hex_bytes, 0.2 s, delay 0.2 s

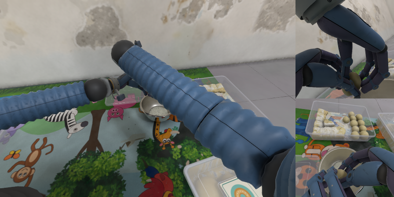R -21 406 523, -15 85 50, 88 35 -32, 39, tips 15 14 144, 23 68 142, 6 69 142, -11 63 137. L -25 405 524, 65 72 25, -36 58 -73, 37, tips 15 -15 144, 23 -67 142, 6 -68 142, -10 -61 138. Camera 572, -3 67 74, 100 5 0

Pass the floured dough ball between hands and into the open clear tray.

800800800800800800B0480080080080080080080080080080080080080080080080080080078A80B8497F98007B78008007BC8008007A5801
